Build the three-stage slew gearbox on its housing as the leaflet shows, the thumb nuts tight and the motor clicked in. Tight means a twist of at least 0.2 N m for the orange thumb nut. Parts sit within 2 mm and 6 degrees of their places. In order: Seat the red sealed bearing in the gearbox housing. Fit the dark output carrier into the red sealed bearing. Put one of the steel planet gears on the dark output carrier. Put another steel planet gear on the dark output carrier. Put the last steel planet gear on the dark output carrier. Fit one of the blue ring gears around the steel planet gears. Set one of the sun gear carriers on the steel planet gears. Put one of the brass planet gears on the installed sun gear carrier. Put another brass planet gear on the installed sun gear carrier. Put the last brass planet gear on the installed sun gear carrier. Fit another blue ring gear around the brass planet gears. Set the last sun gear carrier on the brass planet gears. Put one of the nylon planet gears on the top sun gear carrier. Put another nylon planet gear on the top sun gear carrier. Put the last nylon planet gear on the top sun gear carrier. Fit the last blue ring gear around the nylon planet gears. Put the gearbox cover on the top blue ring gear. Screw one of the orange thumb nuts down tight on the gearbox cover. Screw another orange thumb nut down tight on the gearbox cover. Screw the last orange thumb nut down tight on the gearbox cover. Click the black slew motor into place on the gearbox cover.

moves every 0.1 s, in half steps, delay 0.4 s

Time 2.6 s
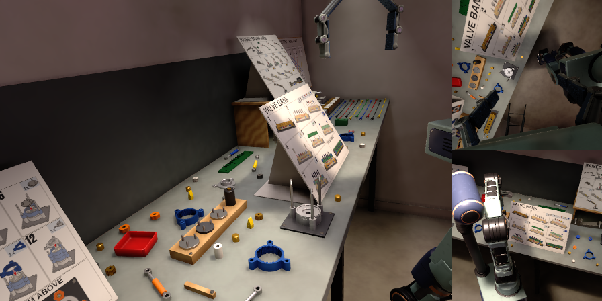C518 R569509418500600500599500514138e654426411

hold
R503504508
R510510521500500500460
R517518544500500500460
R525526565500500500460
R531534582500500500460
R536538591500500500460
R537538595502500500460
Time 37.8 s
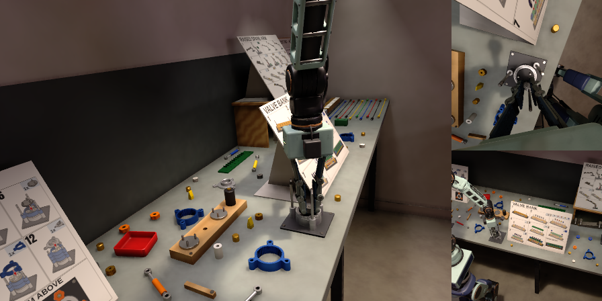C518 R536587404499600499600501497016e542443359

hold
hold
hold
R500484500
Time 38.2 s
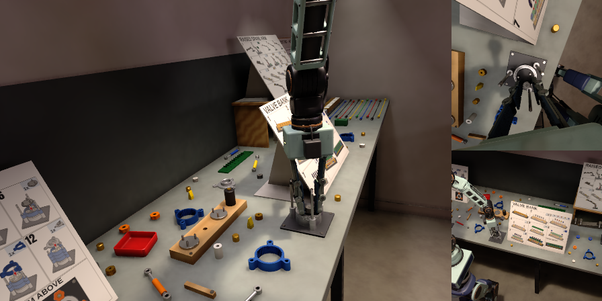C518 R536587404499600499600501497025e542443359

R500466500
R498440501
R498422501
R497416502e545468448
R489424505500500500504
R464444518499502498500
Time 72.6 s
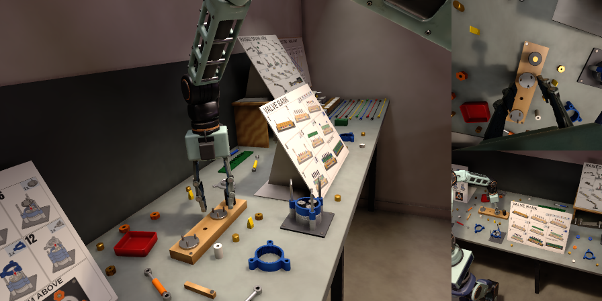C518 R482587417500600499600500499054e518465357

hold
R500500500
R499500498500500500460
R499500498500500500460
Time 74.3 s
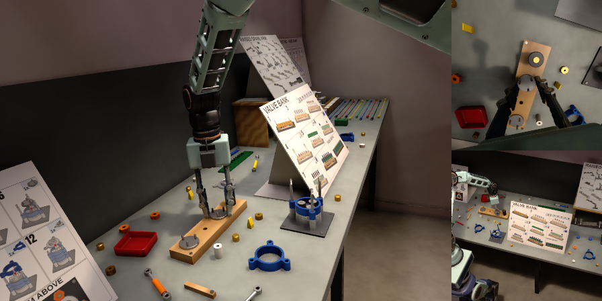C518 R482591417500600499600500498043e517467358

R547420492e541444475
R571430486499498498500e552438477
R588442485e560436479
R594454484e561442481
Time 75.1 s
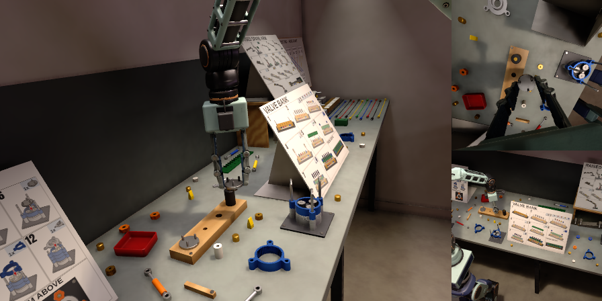C518 R496569415499600500600501499043e530449351

R595490483
R584506488
R554532492
R526554496
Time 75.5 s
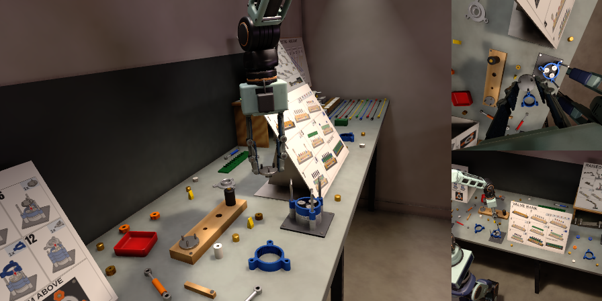C518 R518562411499600499600501499043e545438348

R509568499
R502570499
R500554500
R502532499
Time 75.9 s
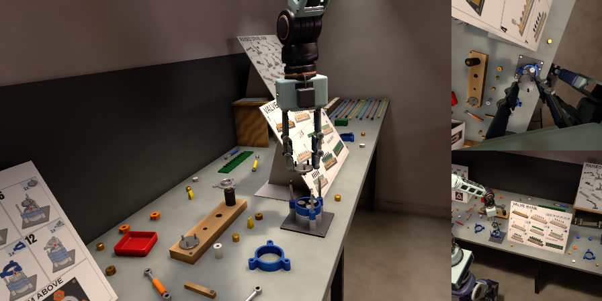C518 R535564408499600499600501500043e555433348

R502514499
R500506500
hold
hold
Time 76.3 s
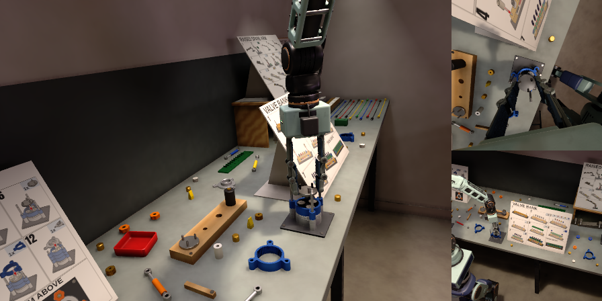C518 R536578408500600499600500500043e546439355

R500500500
hold
hold
hold
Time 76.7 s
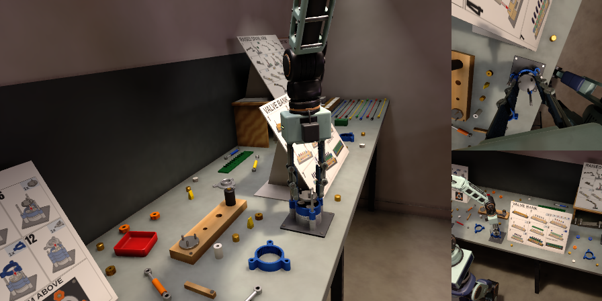C518 R536580407500600499600500500043e545440356

R500506500
R500514500502502499500
R500518500
R499518498
R500512500
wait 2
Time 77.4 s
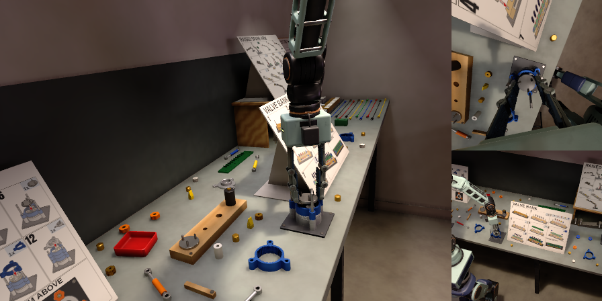C518 R536582407500600500600500499043e544441357

R500502500499500498510
R500502500499500498507
R500502500500500500500
hold
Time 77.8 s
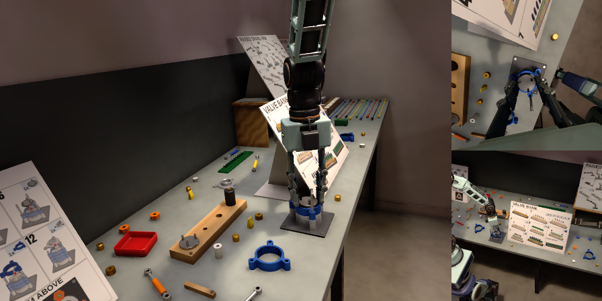C518 R536584407500600500600500499043e543442358

hold
hold
R500484500
R500464500
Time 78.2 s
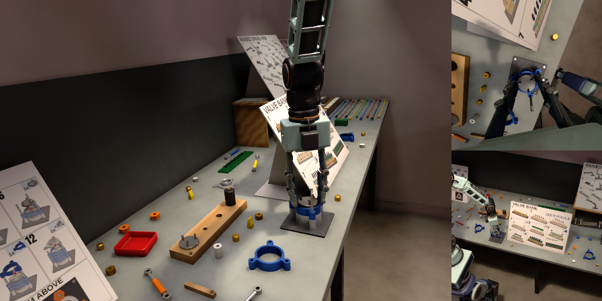C518 R536584407500600500600500499051e543442358

R500438500
R496422500e539468452
R487424499502494499500
R472438494502488499478
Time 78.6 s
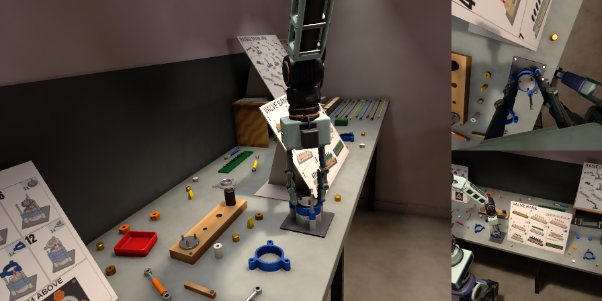C518 R536582407500600500600500499051e543441358

R440464488502476499500
R410484481503466501500
R394500477504456500500
R393508475506450501500
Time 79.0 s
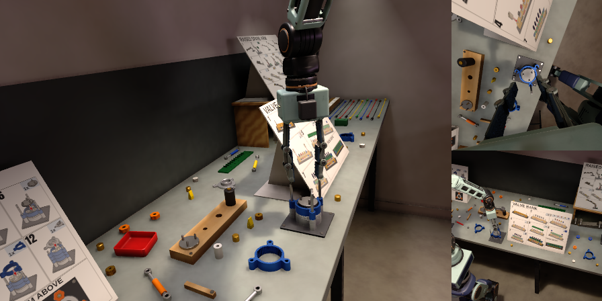C518 R534566407500600500600500502050e552435349

R393512475504444502500
R394514474505440504500
R394516474503438505500
R395516476504436507500
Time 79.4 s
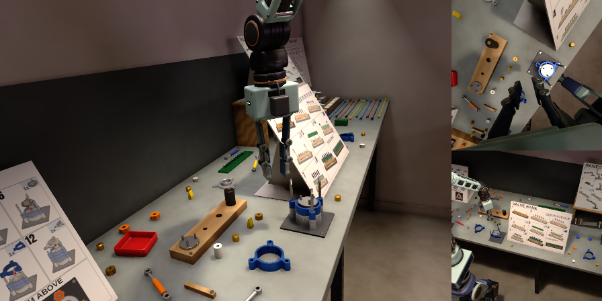C518 R515563403500600503596499529029e550435344

R392516478504432507500e463526509
R394516477503432508500e462528512
R394516474503432508500
R395516476501434509500
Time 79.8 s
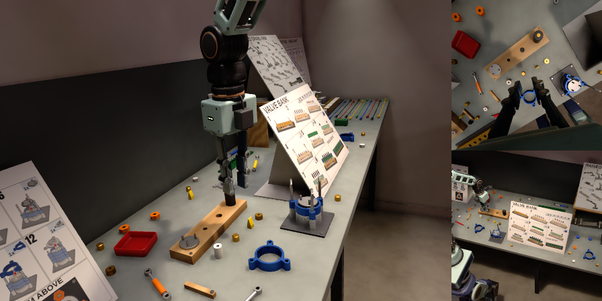C518 R492566398496600505574500568029e541440344

R394516477501436509500
R395516478501438509500
R395520476500440507500
R397524475498444508500
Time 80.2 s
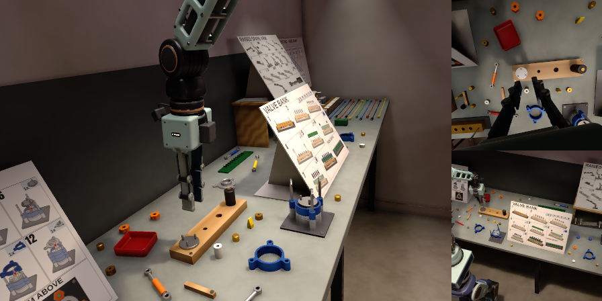C518 R469570392489599504531500595029e533446347

R403536476498450508500
R408546477498454508500
R427556482499464506500
R449558487498474504500
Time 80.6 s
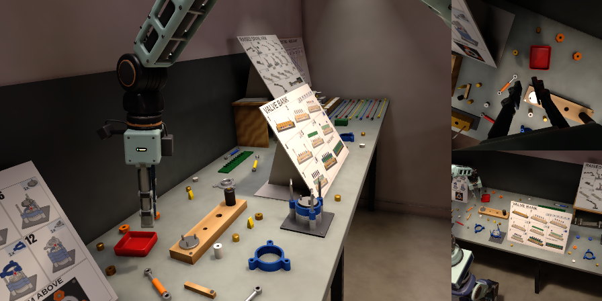C518 R447574387484599497486500599029e523456353

R471550492499484503500
R490534499
R497518499
R500508500
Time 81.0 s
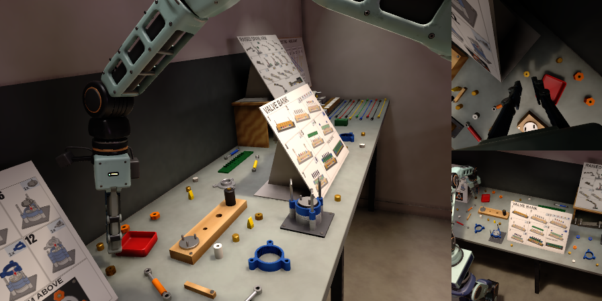C518 R429584383483598491456501590029e513473359

hold
hold
hold
hold
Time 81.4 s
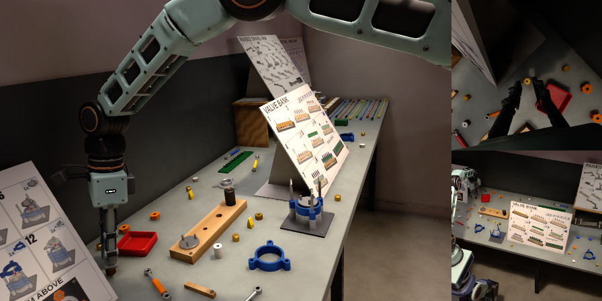C518 R426590382483598490452501587029e510480361

hold
R498508501500490500500
R497516499500482500500
R496522498498486501500
R495522496
R496520498
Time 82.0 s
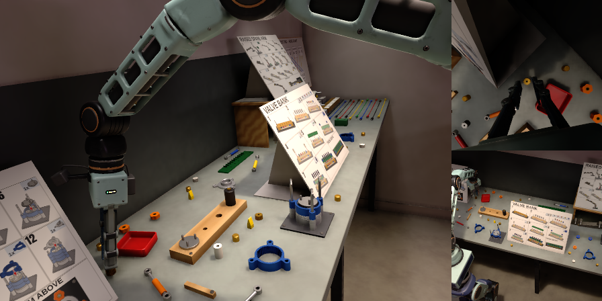C518 R426590382483598490452501588029e510480361

R497514499
hold
R500502500
R500502500500500500471
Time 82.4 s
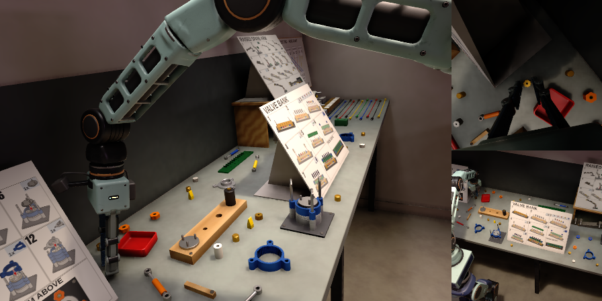C518 R426594382483598487444501583029e509484363

hold
hold
hold
hold
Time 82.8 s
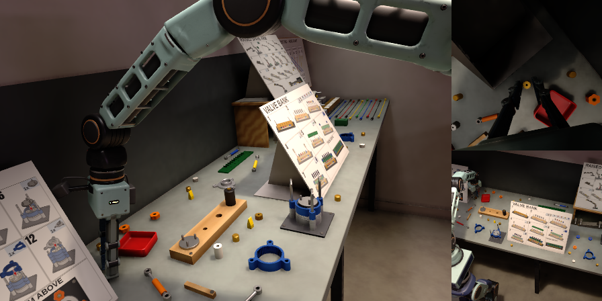C518 R425596381483598488444501583028e508485363

hold
hold
hold
R503486501
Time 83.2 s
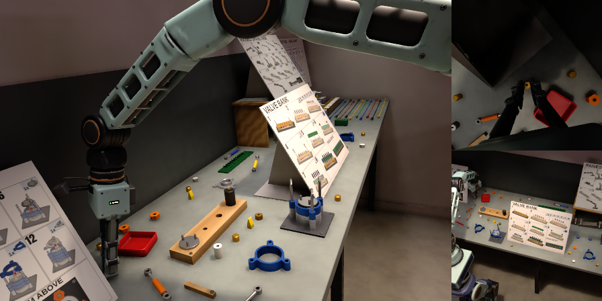C518 R425596381483598488444501583017e508485363

R505468504
R513440509
R525422513e525440491
R547420518
R568430519500502500500
R586446524
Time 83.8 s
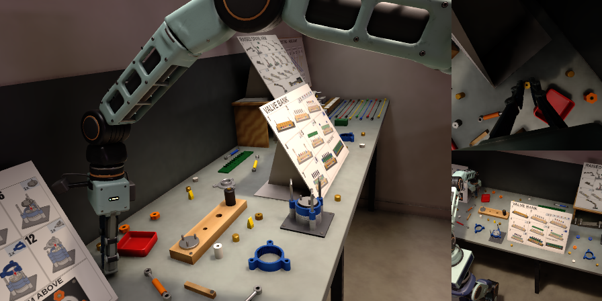C518 R426593382483598488444501583016e509483363

R596460525501502497500
R601472526
R600480525498502497500
R603484525499502498500
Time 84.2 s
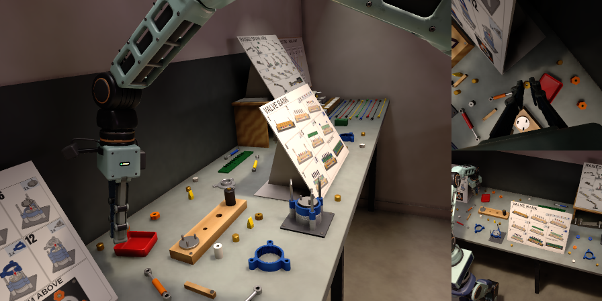C518 R435577385482598488445500583016e518467362

R603484525499502498500
R605484524499502498500
R603486525
R603486525501502497500
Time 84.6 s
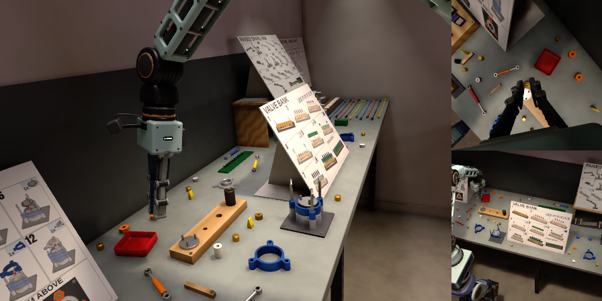C518 R456570391482598488446500584016e531452364

R603486525501504497500
R603486525
R606486526499502498500
R603484525499502498500
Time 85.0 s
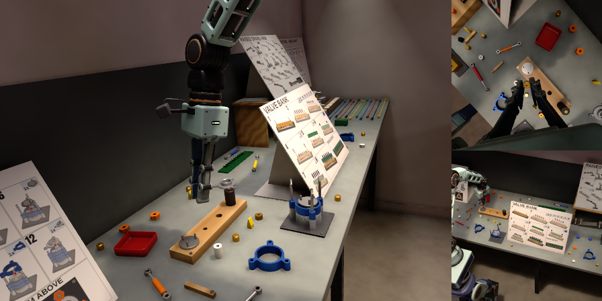C518 R479567396481598488447500585016e546442365

R604484527499502498500
R603488525499502498500
R603492525
R603498525499502498500
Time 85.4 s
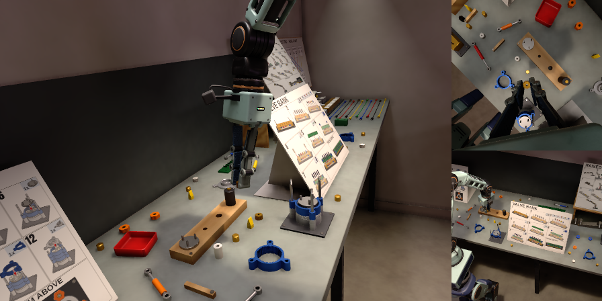C518 R501564401481598489449500586016e559436364

R596508522
R570526518501502497500e503504512
R542540511
R519542504
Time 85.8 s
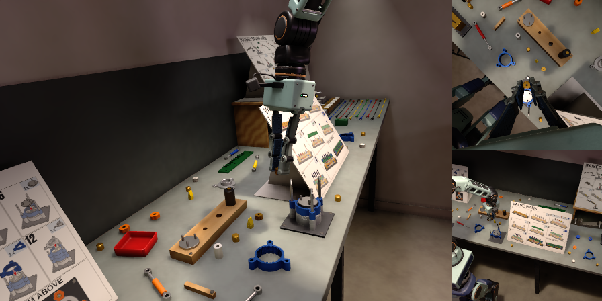C518 R524561406481598489451500587016e570432361

R507532503
R500518500
R499508498
R500502500500500500500
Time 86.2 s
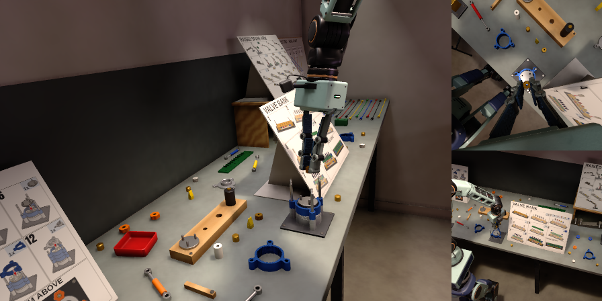C518 R539566410481598489452501588016e572432364

hold
hold
hold
hold
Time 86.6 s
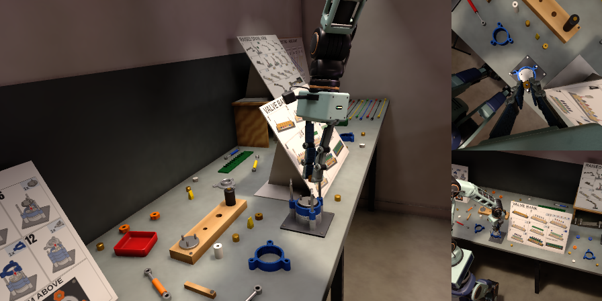C518 R540571410482598489452501588016e571434367

R499514498
R499530498
R500536500
R500532500
R500526500
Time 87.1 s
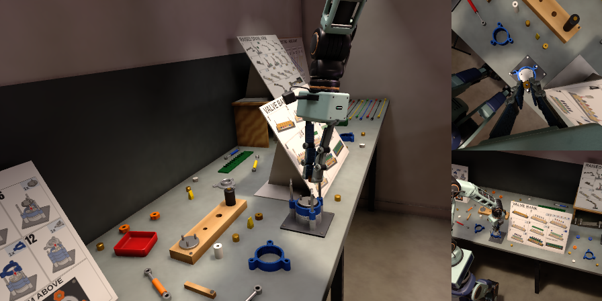C518 R540571410482598489452501588016e570434367

R500518500
R500518500
R500518500
R500512500
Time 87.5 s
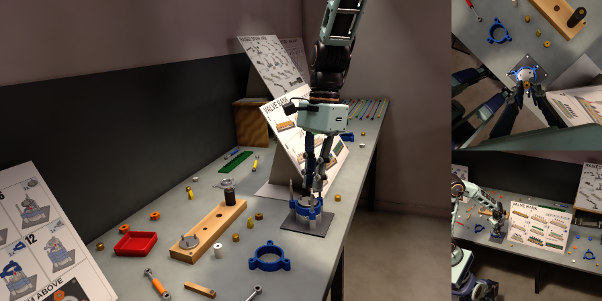C518 R540578410482598489452501588016e568436373

hold
hold
R500500500500500500510
R500500500500500500508
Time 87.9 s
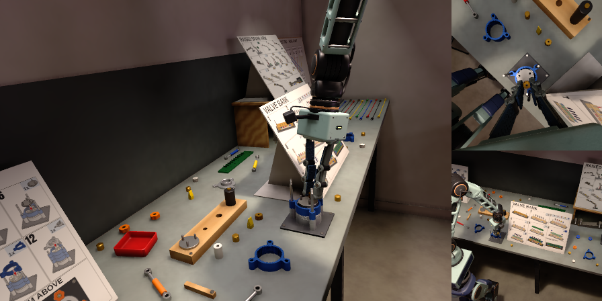C518 R540582410482598489452501588016e567438376

hold
hold
hold
hold
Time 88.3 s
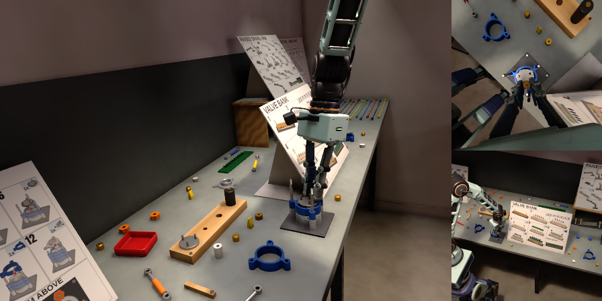C518 R540582410481598489452501588017e567438376

R498488501
R498472501
R500450500
R500436500
R500430500501500494500
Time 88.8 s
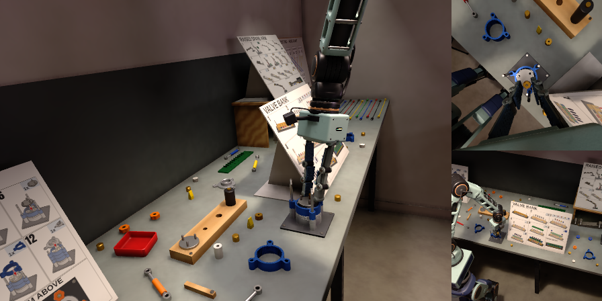C518 R540582410482598489452501588025e567438376

R500434500506500487500
R500444500512500481500
R498454501512500478500
R499464503509500480500
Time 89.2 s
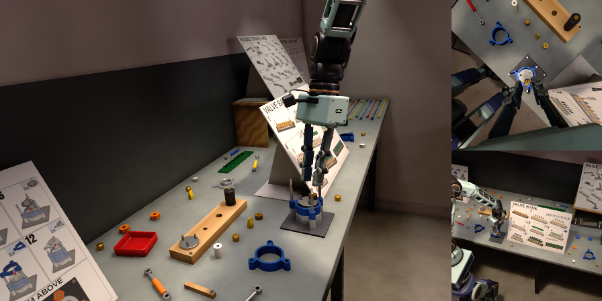C518 R540571410482598490452500588025e570434369

R499476503506500487500
R501490502503500493500
R500496500
hold
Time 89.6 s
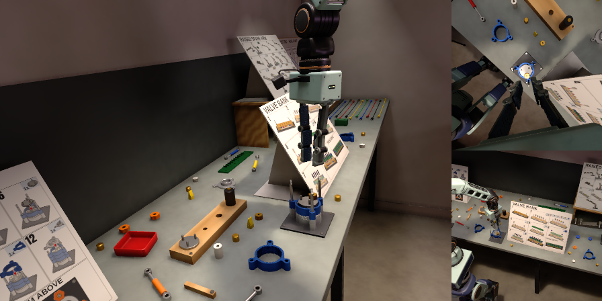C518 R540559410495600497452500588025e573430357

hold
hold
B500498500
B500493500
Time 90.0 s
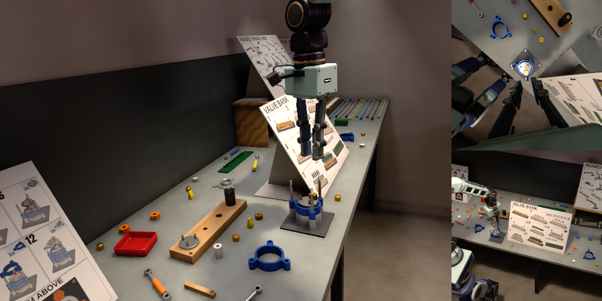C518 R540557411500600499452501588025e573429354

B501488500
B501483500
B502478500
B502474500
B502471500
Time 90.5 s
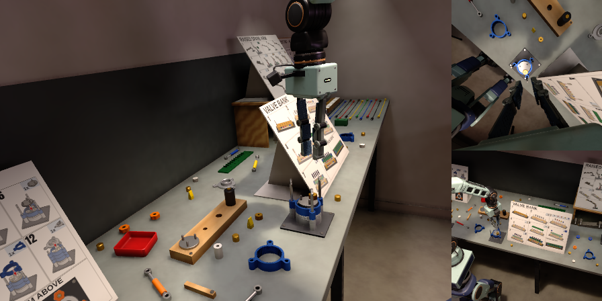C518 R541557412500600499452501588025e573429355

B502468500
B502466500
B502464500
B502463500
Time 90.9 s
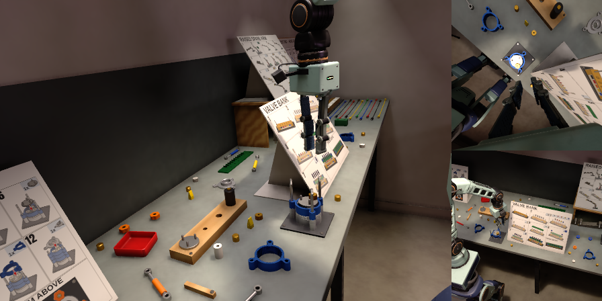C518 R545557421500600499452501588025e577429363

B503463500
B503464500
B502465500
B502467500
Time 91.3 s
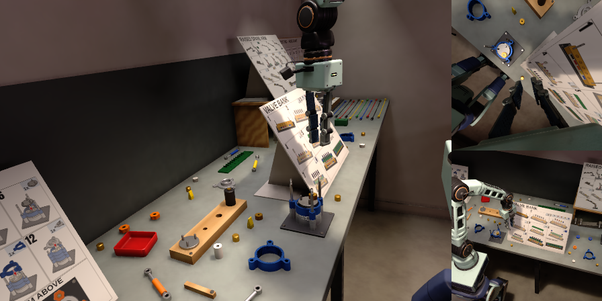C518 R552557434500600499452501588025e584429376

B502469500
B502472500
B502476500
B501480500
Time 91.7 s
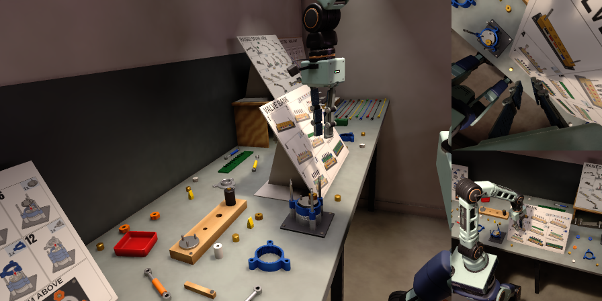C518 R559557448500600499452501588025e591429391

B501484500
B501489500
B500495500
hold
